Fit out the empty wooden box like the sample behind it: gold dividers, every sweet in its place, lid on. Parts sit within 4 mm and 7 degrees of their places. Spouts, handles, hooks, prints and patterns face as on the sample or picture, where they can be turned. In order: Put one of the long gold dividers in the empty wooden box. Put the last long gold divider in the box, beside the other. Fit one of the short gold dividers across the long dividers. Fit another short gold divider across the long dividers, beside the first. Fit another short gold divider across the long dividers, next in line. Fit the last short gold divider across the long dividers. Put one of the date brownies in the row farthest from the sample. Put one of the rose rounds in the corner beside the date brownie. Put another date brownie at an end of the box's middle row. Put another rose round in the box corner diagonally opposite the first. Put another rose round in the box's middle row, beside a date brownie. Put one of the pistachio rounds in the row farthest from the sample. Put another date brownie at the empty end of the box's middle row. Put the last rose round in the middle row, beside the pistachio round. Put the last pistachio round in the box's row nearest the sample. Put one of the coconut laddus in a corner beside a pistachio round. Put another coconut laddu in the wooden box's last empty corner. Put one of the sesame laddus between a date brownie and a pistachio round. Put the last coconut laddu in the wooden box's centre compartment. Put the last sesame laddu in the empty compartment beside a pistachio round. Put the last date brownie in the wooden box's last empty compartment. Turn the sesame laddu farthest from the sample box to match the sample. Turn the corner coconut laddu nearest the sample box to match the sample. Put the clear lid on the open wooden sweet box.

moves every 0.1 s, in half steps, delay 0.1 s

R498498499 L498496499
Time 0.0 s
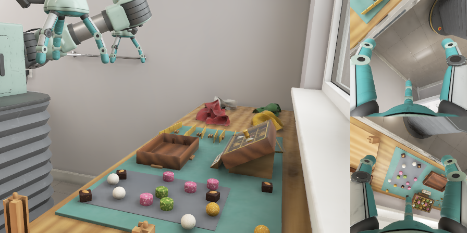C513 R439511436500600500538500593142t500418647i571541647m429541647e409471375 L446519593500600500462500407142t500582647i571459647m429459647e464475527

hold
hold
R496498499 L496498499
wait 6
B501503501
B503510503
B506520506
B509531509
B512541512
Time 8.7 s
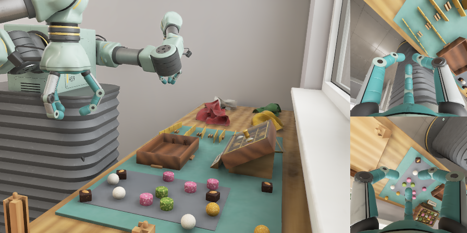C513 R445540413501600501523499597044t500470632i526515632m474515632e383503387 L495540595500600500582500443020t500518647i516491646m484491647e492515535

L520500525507514489500
L532500537510520485500
L543500546515526481500
L551498554520532475500
L559494564526540474500e519546542
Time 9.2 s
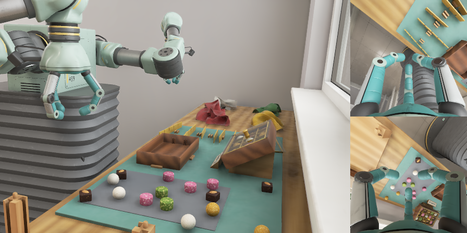C513 R445540413501600501523499597044t500470632i526515632m474515632e383503387 L501541601510599507574497432020t500518647i516491646m484491647e494520540

L565486571533546471500
L571480577540554472500
L574472580548560471500
L578464579555566473500
L579454577564572477500e512568578
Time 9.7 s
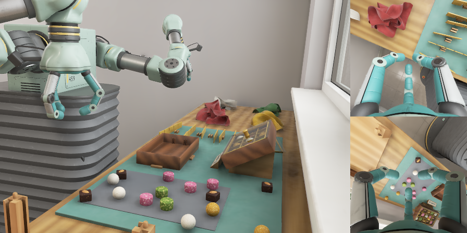C513 R445540413501600501523499597044t500470632i526515632m474515632e383503387 L515537616533591523547505412020t500518647i516491646m484491647e498528549

L579446569572576481500e508572585
L578442558579582485500e502574593
L576438544586586489500
L574438526592588494500
L571444506598590498500
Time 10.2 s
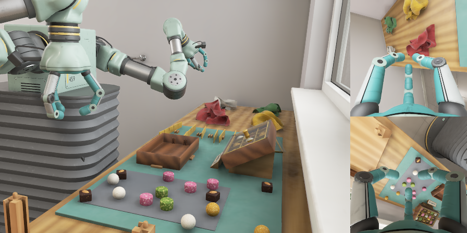C513 R445540413501600501523499597044t500470632i526515632m474515632e383503387 L535524631565565539491558419020t500518647i516491646m484491647e499545572

L564452485601592504500e477568607
L559466466602594507500e472564610
L550480450603596509500e466558612
L545496434602596514500e461550614
L538516430602596520500e458538619
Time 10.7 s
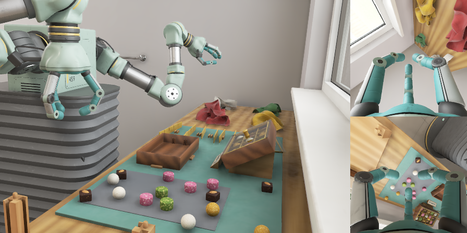C513 R445540413501600501523499597044t500470632i526515632m474515632e383503387 L550515625587543526455589502020t500518647i516491646m484491647e493558595

L529542437600592527500e457526621
L517564451596588530500e453518618
L503578462589584532500e453510610
L493586471579582533500e453502602
L483588478568578532500e454496591
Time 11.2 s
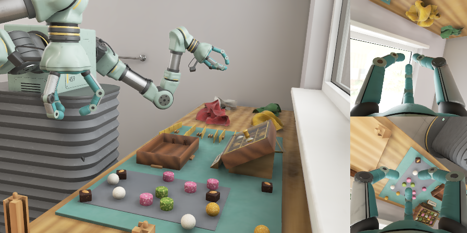C513 R445540413501600501523499597044t500470632i526515632m474515632e383503387 L555527612584554500470546584020t500518647i516491646m484491647e482562619

L475588485560572532500e457492581
L467584489551566531500e460490570
L465578494542560529500e466488562
L464568498533554526500e470486553
L465558502525546522500e473486543
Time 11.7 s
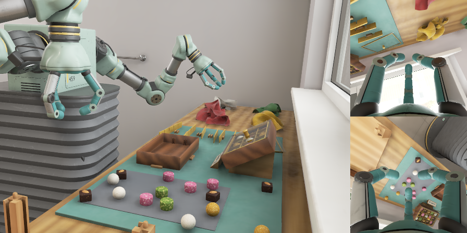C513 R445540413501600501523499597044t500470632i526515632m474515632e383503387 L549547608565575488513505599020t500518647i516491646m484491647e473559635

L470546505520538519500e477488536
L474536504515528514500
L480524504512520511500
L486512502506512507500
hold
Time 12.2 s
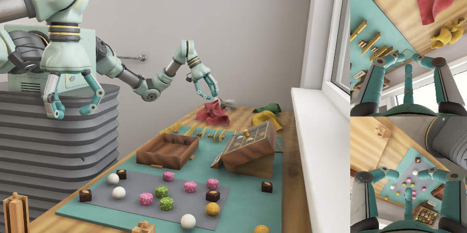C513 R445540413501600501523499597044t500470632i526515632m474515632e383503387 L543557609552584484537495593020t500518647i516491646m484491647e469557641

L496500501
hold
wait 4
L498496499
hold
hold
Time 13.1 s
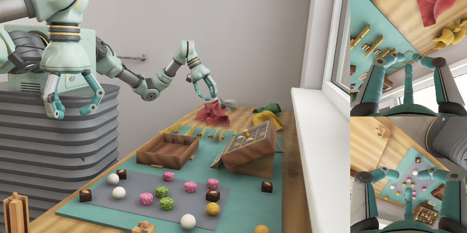C513 R445540413501600501523499597044t500470632i526515632m474515632e383503387 L543557609551585484538495592020t500518647i516491646m484491647e469557641

hold
L494496495497494503500
L490496488494486508500
L482496476488470516500
L473496464482456524500
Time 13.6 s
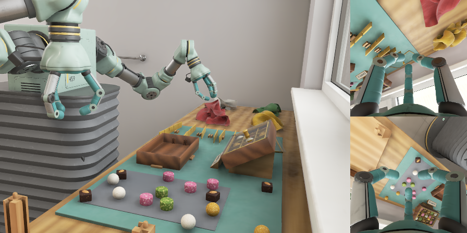C513 R445540413501600501523499597044t500470632i526515632m474515632e383503387 L541557607548586485531500595020t500518647i516491646m484491647e470554643

L465496452478440532500
L458496443475430535500e528424517
L458496442477422536500e537424504
L455498440480420537500e541426492
L458498442482418537500e542432486
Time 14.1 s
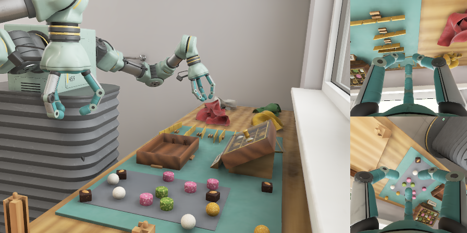C513 R445540413501600501523499597044t500470632i526515632m474515632e383503387 L533557595532594490478517596020t500518647i516491646m484491647e476537647

L457502440485416536500e543438477
L457520440489416533500e541456469
L457542440493416531500e537474464
L458564442496418530500e532496461
L461574447500422527500e529510458
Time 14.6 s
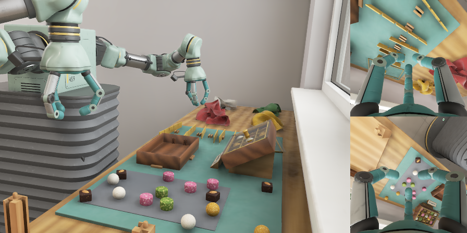C513 R445540413501600501523499597044t500470632i526515632m474515632e383503387 L524563581512599497423511562020t500518647i516491646m484491647e484528641

L466574454500434523500
L473566466501448516500
L482554480501466510500
L489542491502482506500
L495530497
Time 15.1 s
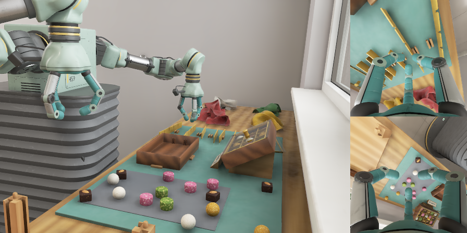C513 R445540413501600501523499597044t500470632i526515632m474515632e383503387 L519578574500600500405500530020t500518647i516491646m484491647e487532636

L498520499
hold
hold
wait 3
L499506502
L501514502498500501500
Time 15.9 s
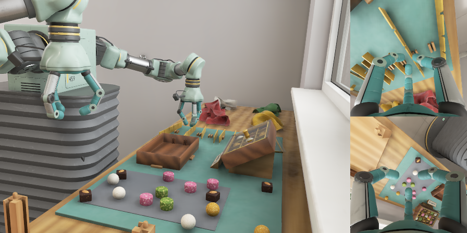C513 R445540413501600501523499597044t500470632i526515632m474515632e383503387 L518580574500600500405500530020t500518647i516491646m484491647e487534635

L500524500
L500528500
L498528501
L498524501
L498518501
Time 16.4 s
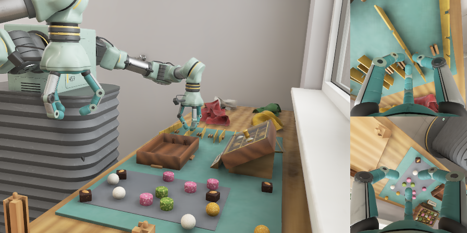C513 R445540413501600501523499597044t500470632i526515632m474515632e383503387 L519586574500600500405500530020t500518647i516491646m484491647e486538635

L498514501
hold
hold
hold
L499498502t500496500i497501500m504502500
Lt500495500
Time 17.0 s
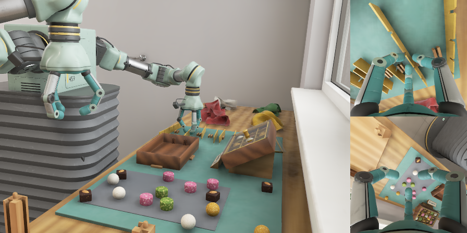C513 R445540413501600501523499597044t500470632i526515632m474515632e383503387 L519589573500600500405500530020t500518647i516491646m484491647e485540635

Lt500495500i496502500m505503500
Lt500495500i496502500m505503500
Lt500495500m505503500
Lt500495500i496502500m505503500
Lt500500499i496502500m505503499
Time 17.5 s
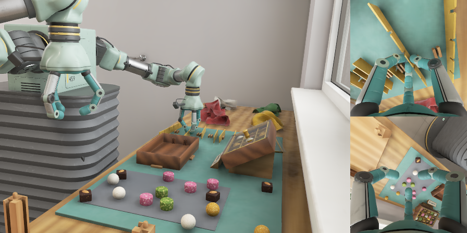C513 R445540413501600501523499597044t500470632i526515632m474515632e383503387 L519589574500600500405500530007t500511647i511493646m490494647e485540635

Lt500501499i498501500m506504499
Lt500495498i497502498m505503497
Lt500492497i495503496m507504495
L498496501m505504496
L498486499e503502495
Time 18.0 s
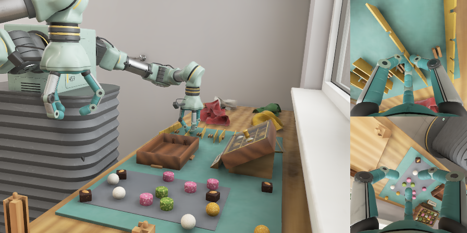C513 R445540413501600501523499597044t500470632i526515632m474515632e383503387 L519589574500600500405500530003t500510647i508494646m493495647e485540635

L496470493i497504498
L493444475499498498500
L488422453
L480414425500496500500
L474422399500494500500
